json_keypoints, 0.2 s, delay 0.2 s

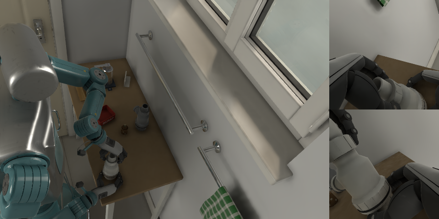R 337 -59 780, 35 88 -31, 93 -37 0, 51, tips 16 12 124, 21 78 125, 4 79 125. L 340 -54 904, 0 0 -100, -93 36 0, 47, tips 15 -14 124, 21 -76 125, 4 -76 126. Base. Camera 184 -605 1949, 34 56 -76, 93 -31 19
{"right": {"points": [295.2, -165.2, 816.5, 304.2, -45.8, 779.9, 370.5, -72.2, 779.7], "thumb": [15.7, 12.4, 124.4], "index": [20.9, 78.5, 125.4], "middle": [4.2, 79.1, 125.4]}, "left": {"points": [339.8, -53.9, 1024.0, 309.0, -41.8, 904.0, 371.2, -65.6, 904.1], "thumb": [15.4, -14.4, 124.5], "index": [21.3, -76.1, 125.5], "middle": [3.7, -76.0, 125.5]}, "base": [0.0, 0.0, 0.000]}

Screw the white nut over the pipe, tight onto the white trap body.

{"right": {"points": [295.1, -165.3, 816.4, 311.0, -48.7, 779.7, 363.5, -69.6, 779.6], "thumb": [18.4, 52.5, 113.3], "index": [20.1, 52.4, 118.8], "middle": [4.6, 66.1, 122.4]}, "left": {"points": [339.8, -53.2, 1024.2, 319.2, -40.2, 904.2, 361.2, -66.0, 904.3], "thumb": [14.8, -16.0, 123.9], "index": [21.4, -69.6, 125.5], "middle": [3.7, -69.5, 125.2]}}
